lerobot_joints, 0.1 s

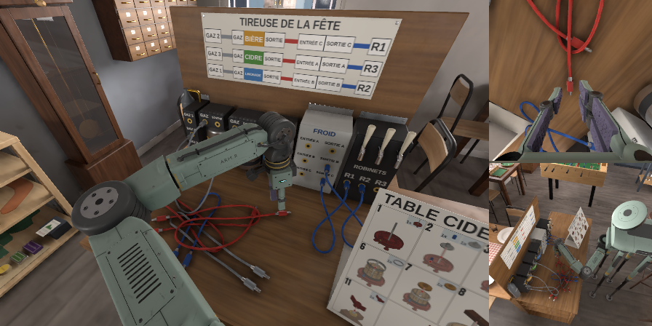R joints -73 92 79 114 -99 -92 17, 669 96 76, 7 -13 -99, 85 52 -1, 30. Torso joints 602. Base. Camera 236 33 562, 72 30 -63, 38 -92 0
{"j1.pos": -73.2, "j2.pos": 91.6, "j3.pos": 78.9, "j4.pos": 113.8, "j5.pos": -98.9, "j6.pos": -91.9, "j7.pos": 16.8, "grip.pos": 25, "t1.pos": 601.5, "forward.pos": 0.0, "left.pos": 0.0, "turn_left.pos": 0.0}

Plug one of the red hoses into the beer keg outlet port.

{"j1.pos": -72.7, "j2.pos": 90.3, "j3.pos": 80.1, "j4.pos": 114.0, "j5.pos": -97.2, "j6.pos": -90.9, "j7.pos": 17.6, "grip.pos": 25, "t1.pos": 601.6, "forward.pos": 0.1, "left.pos": 0.0, "turn_left.pos": 0.0}
